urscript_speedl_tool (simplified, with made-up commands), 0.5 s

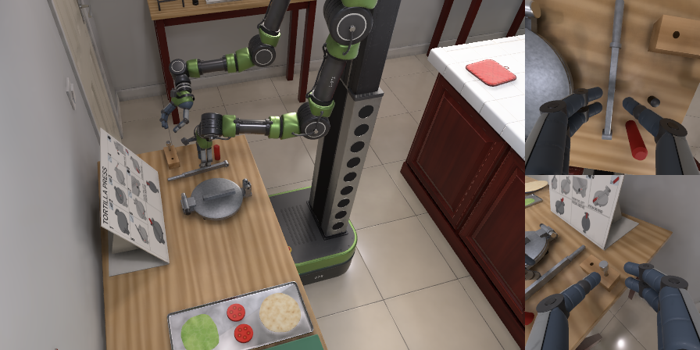R -344 1143 1294, -39 56 -74, -89 -1 46, 32, tips 0 -25 146, 12 24 147, -12 24 147. L -210 1189 1157, -13 99 -5, -39 0 92, 27, tips 0 22 145, 12 -22 147, -12 -21 147. Base. Camera 2133, 1 74 67, 100 -2 0

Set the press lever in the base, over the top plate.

right: speedl(in_tool([0.000, 0.000, 0.000, 0.00, 0.00, 0.00]), a=5)
right: rq_move(191)
right: set_thumb([0.000, 0.000, 0.000])
right: set_index([0.000, 0.000, 0.000])
right: set_middle([0.000, 0.000, 0.000])
left: speedl(in_tool([0.005, -0.002, 0.084, 0.00, 0.00, 0.02]), a=5)
left: rq_move(223)
left: set_thumb([0.000, -0.011, 0.000])
left: set_index([0.000, 0.013, 0.000])
left: set_middle([0.000, 0.013, 0.000])
set_base([0.000, 0.000, 0.000])
